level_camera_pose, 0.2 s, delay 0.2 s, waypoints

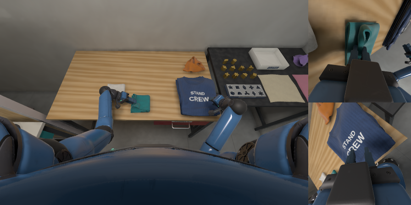R 382 682 359, -1 82 57, 70 41 -58, 30. L -154 812 419, 74 67 0, 67 -74 1, 15. Base. Head 0 63. Camera 1647, 0 89 46, 100 0 0
R595671340499582557570541442030 L461703355574567500567426501015 B500500500 E500500

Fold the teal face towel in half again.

L462702355574567500567426501034 E501500
